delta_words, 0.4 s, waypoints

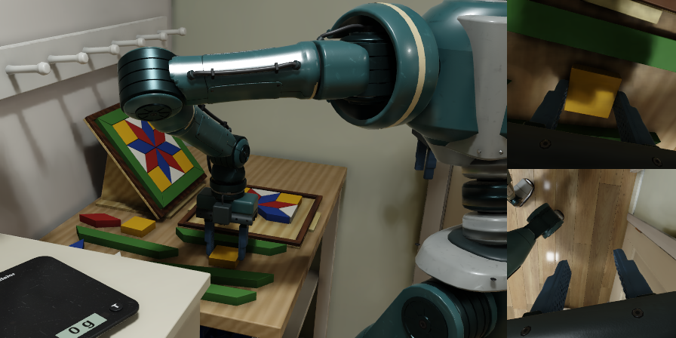R 427 458 1286, -1 100 0, -7 0 100, 52. L -32 544 1005, 0 100 0, 97 0 -24, 54. Base. Camera 567, 1 35 94, 100 -4 0

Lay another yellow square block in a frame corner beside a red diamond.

R right 0 L up 11 close 4 B500500500
